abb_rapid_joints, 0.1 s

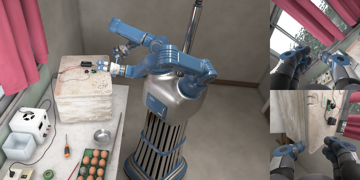R joints 63 61 -62 117 -59 -98 25, 39 -608 376, 65 -41 -64, 53 -35 77, 38, tips 0 -31 116, 15 30 118, -16 29 117. L joints -19 60 26 121 -8 -75 6, 440 -250 628, 70 -71 8, -44 -51 -73, 16, tips 0 20 116, 16 -19 117, -15 -19 117. Torso joints 433. Camera 1001 630 1357, -53 -54 -65, -75 65 7
T_ROB_R: MoveAbsJ [62.8,61.3,-62.2,116.8,-59.0,-98.0,24.8], vmax, fine, tool0;
T_ROB_R: g_MoveTo 38.2;
T_ROB_R: Set_thumb [0.0,-31.5,115.8];
T_ROB_R: Set_index [14.7,29.6,117.6];
T_ROB_R: Set_middle [-15.5,29.1,117.3];
T_ROB_L: MoveAbsJ [-18.9,59.8,25.8,121.3,-7.7,-74.6,6.4], vmax, fine, tool0;
T_ROB_L: g_MoveTo 16.3;
T_ROB_L: Set_thumb [0.0,20.1,115.8];
T_ROB_L: Set_index [15.7,-19.0,117.3];
T_ROB_L: Set_middle [-15.0,-18.7,117.2];
Set_torso [432.7];

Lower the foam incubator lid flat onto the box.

Stop;
